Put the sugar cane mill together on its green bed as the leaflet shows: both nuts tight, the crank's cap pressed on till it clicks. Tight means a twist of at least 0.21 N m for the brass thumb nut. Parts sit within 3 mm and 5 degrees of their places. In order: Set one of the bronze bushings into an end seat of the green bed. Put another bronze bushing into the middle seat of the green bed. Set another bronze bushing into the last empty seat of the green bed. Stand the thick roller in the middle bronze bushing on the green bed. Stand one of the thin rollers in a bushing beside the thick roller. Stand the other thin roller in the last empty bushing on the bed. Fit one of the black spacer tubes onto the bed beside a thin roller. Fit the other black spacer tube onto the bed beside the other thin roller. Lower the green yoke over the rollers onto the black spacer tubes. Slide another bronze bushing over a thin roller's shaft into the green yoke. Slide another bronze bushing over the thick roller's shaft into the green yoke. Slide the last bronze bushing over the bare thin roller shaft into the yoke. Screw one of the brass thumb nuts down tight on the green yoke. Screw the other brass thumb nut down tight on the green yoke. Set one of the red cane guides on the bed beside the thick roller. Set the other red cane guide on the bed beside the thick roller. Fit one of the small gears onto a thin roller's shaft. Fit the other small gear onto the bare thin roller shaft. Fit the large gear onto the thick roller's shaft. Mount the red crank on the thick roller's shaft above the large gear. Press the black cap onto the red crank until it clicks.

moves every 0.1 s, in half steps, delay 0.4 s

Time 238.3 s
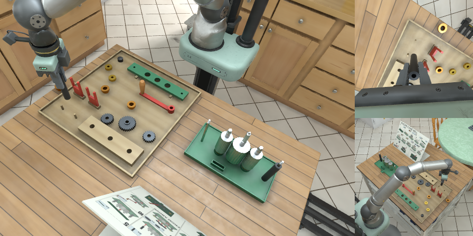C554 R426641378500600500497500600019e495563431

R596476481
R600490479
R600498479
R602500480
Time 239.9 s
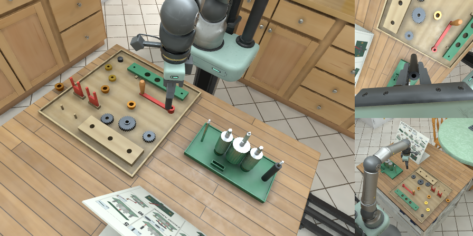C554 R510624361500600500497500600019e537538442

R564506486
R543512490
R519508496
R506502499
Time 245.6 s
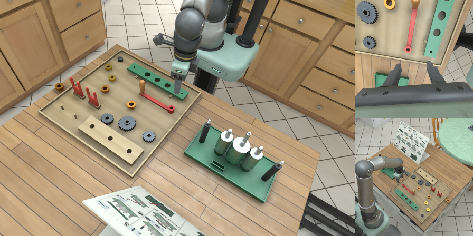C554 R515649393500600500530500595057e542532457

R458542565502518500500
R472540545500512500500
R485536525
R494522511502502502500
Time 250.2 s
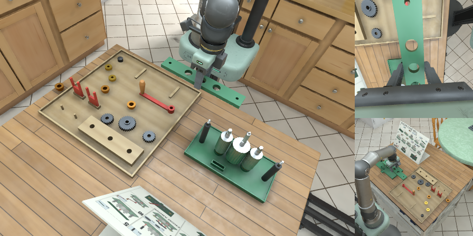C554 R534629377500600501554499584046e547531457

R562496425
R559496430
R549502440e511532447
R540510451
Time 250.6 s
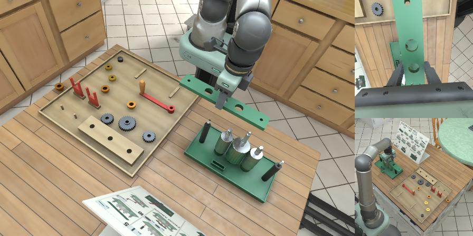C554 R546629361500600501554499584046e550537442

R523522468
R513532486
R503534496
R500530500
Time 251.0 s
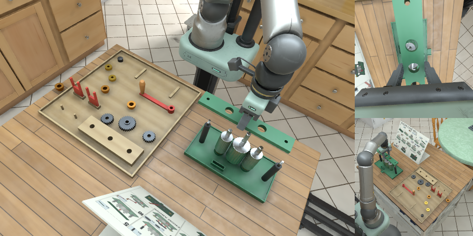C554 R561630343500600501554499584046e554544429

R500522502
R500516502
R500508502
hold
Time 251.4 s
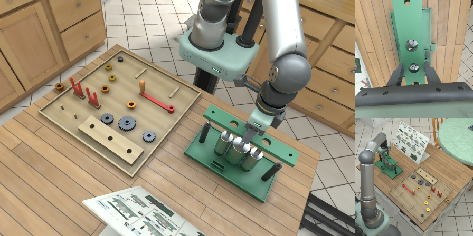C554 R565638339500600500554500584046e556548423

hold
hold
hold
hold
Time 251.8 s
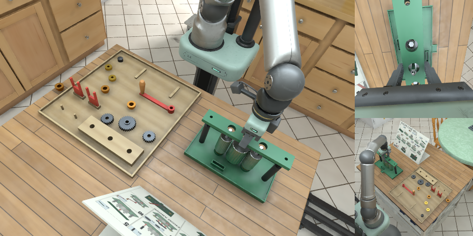C554 R565643339500600500554500584046e556550422

R498496502
R496498501
R498502500500500502500
R500504500
R502504500
R498504502
R500504502
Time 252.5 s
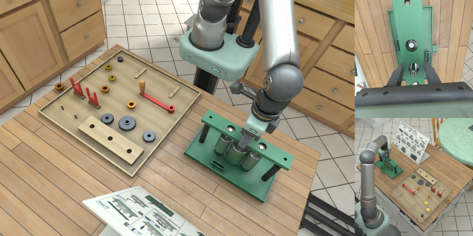C554 R564643339500600500554500584046e556550422

R500504500
R500502498
R500500498
hold
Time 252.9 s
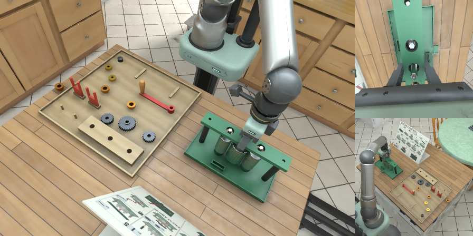C554 R564646339499600500554500584046e556550421

R500498500
R500498502
hold
R499498504
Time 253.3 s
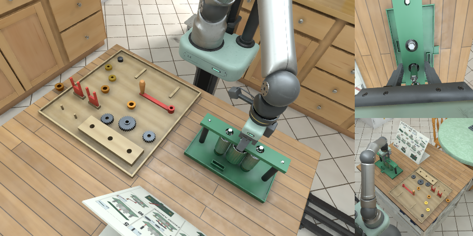C554 R564647339500600500554500584046e556551420

hold
R497500504
R498496500
R498494498
R498494498
R500496500
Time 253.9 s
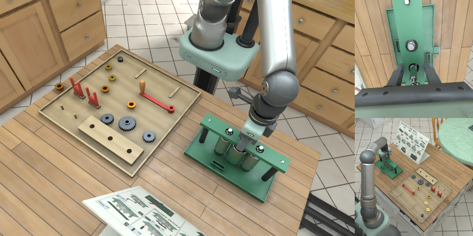C554 R564648339499600500554500584046e556551420

hold
R500500500
R500502500
R500504500
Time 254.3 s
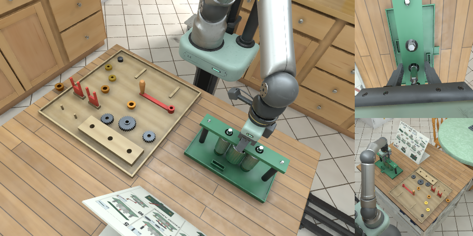C554 R564648339499600501554500584046e556551420

R500504500
hold
hold
R500494500
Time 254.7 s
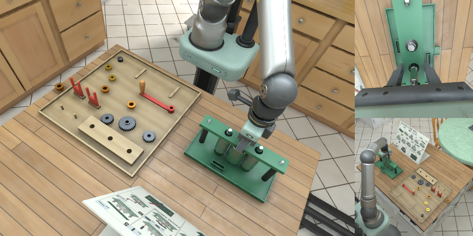C554 R564650339499600500554500584046e556551420

hold
hold
hold
R500500500500500500510
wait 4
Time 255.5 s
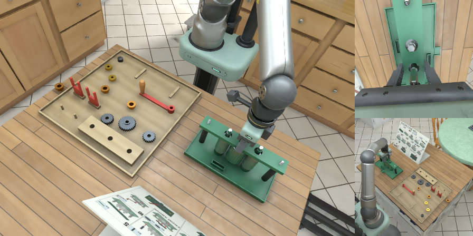C554 R564650339500600500554500584046e556552419

hold
R488478508500498500500
R472458517500496500500
R445460530500492500500
R424474542500486500500
R412486550500484500500
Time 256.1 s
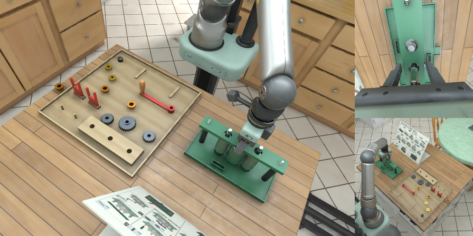C554 R564650339500600500554500584056e556552419

R410494551500484500500
R409500549500484500500
R409500549500486500500
R409498549502486500500
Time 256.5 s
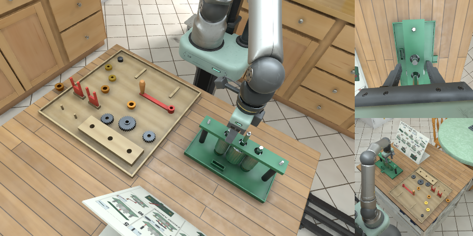C554 R553643345499600500548500588056e551545427

R409502549502484500500
R411512549500484500500
R412522550500486500500
R415532546500486500500
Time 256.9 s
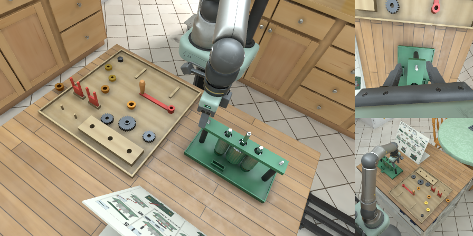C554 R533642356500600499537501593056e544540435

R418540545502486500500
R417542547502486500500
R417542547500488502500
R417542547500488502500
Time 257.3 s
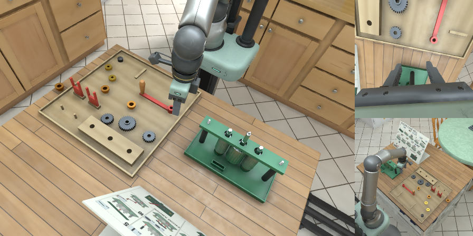C554 R513645367500600500526500597056e537538440

R418542545500486500500
R423542540500486500500
R434542536500488500500
R456540526
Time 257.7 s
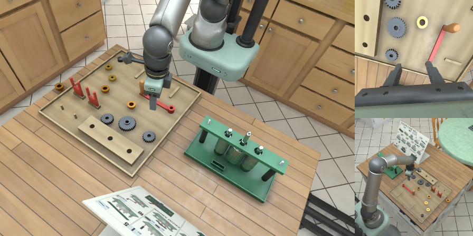C554 R495654377500600500516500599056e529540440

R475534513500498500500
R489522506
hold
hold
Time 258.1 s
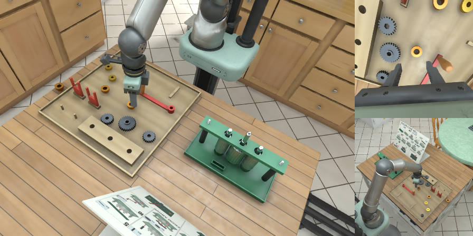C554 R478663386500600500505500600056e519544439

hold
R502518498500498502487
R502536498
R502536498500500500500
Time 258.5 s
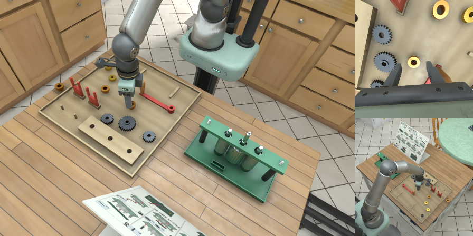C554 R474668388500600500504500600056e516546438

R500524500
R500512500
R500504500
hold
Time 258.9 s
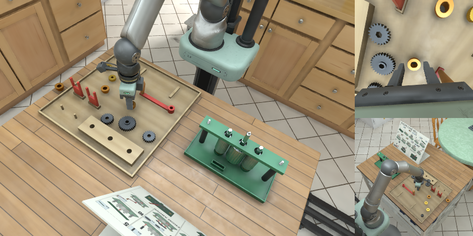C554 R475672388499600500504500600043e515547436

hold
R500500500500500500460
R500500500500500500460
R500500500500500500469
hold
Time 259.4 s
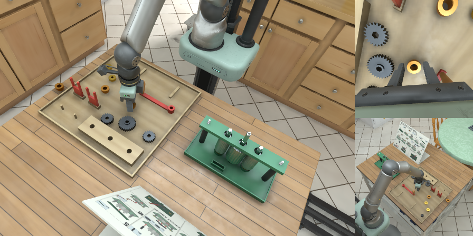C554 R475676388500600500504500600043e514549434

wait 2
R507472495
R518444489
R537428481
R553424472
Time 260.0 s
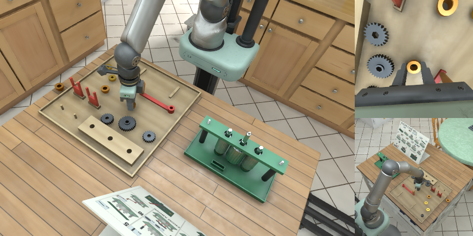C554 R475676388500600500504500600030e514549434

R560422467e543470529
R562422468
R560424467
R562424466
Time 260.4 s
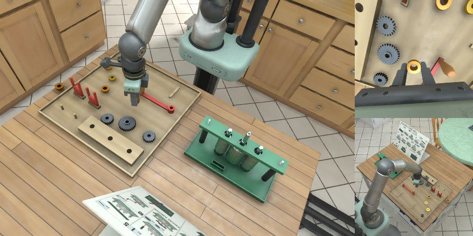C554 R481663385499600500504500600030e519544438

R560422465
R560422465
R564426466
R567432462
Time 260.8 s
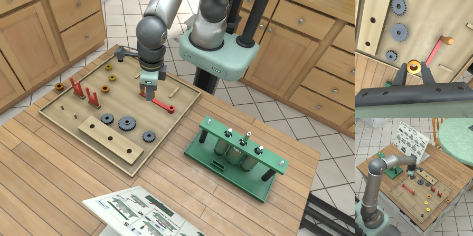C554 R494646378499600500504500600030e529538444

R574454458
R583476453
R589492451
R592498449
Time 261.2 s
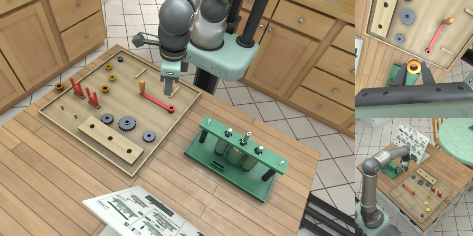C554 R508629370499600500504500600030e536535448

R590500449
R590500449
R592500449
R591502451
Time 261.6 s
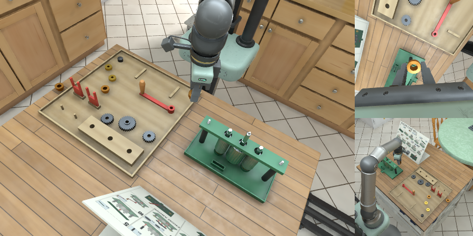C554 R527624360499600500504500600030e540536445

R589502451
R590504449
R588516450
R580532455
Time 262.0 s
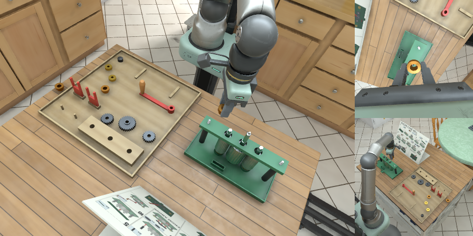C554 R547624348499600500504500600030e545540436

R564542464
R546544475
R523540486
R509534496
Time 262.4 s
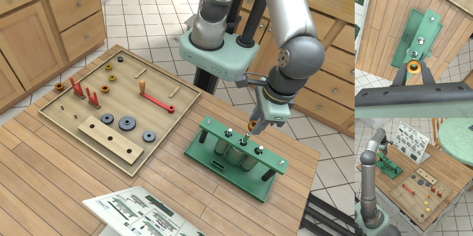C554 R566627337499600500504500600030e552546425

R502520498
hold
hold
hold
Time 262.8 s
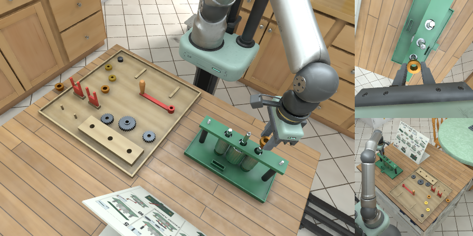C554 R575636332499600500504500600030e557553418

R498500500
R496502499
R494506499
R496508499
R500508500
R502510500
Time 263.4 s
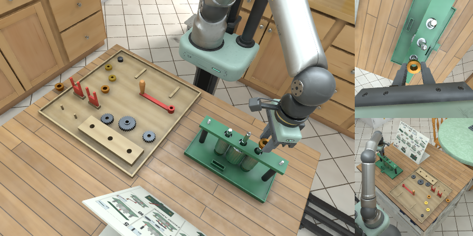C554 R575638332500600500504500600030e557554417

R500510500
R500510502
R500510502
R500510500
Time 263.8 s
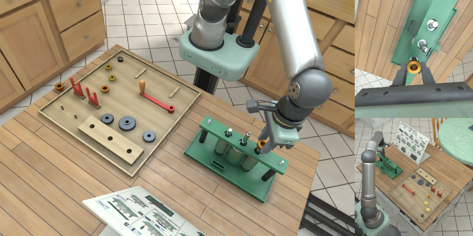C554 R574640332500600500504500600030e557554417

R500508498
R500508500
R500510500
R500510500
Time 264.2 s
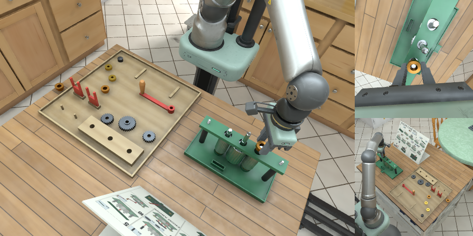C554 R574642332500600500504500600030e557554416

R498510500
R498510500
R500510500
R500510500
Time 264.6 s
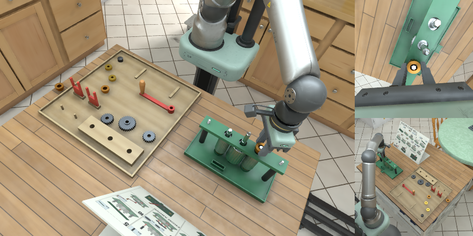C554 R575644332500600500504500600030e557555416

R500508500
hold
hold
R500500500500500500513
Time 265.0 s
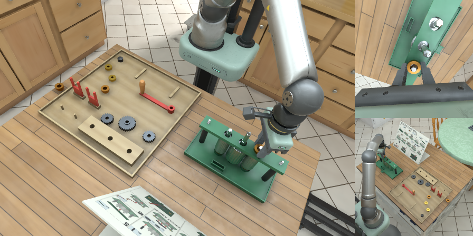C554 R574646332500600500504500600030e557556415

hold
hold
hold
hold
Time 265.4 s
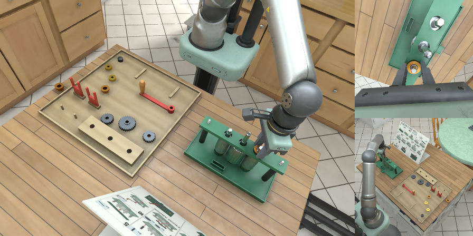C554 R574647332500600500504500600030e557556415

hold
R496472501
R491440504
R482418511
R470416518e478466536
R445440532e469462543
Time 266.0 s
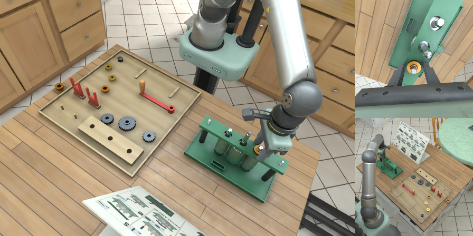C554 R574647332500600500504500600043e557556415

R422470543e466462548
R414490550e467466551
R412496552
R410498551
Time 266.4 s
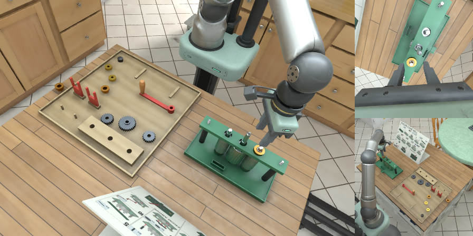C554 R569630335500600499504501600043e554550421

R410500551
R410500551
R410500551
R410500551
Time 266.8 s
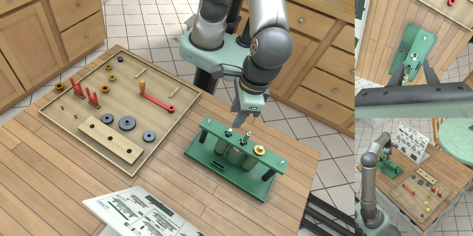C554 R550627346500600499504501600043e547542432

R410502551
R412514552
R414526550
R415534548
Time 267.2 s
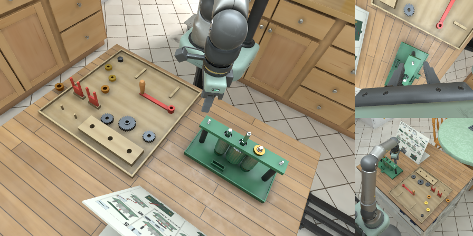C554 R532627356500600500504500600043e542537441

R417540547
R417542547
R420542545
R419542547
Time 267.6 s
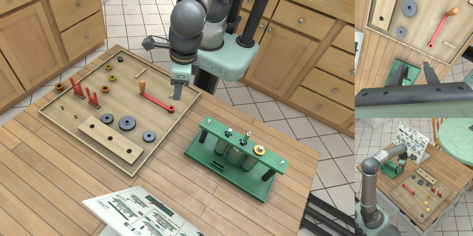C554 R510631369500600500504500600043e537535447

R417542547
R417542547
R419542547
R419542547
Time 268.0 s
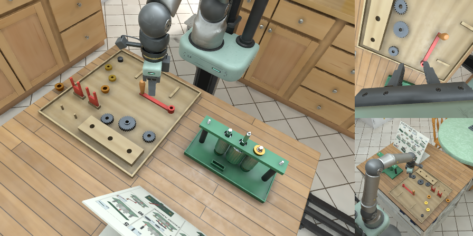C554 R492641379500600500504500600043e532536448

R417542547
R417542547
R419542547
R426542542
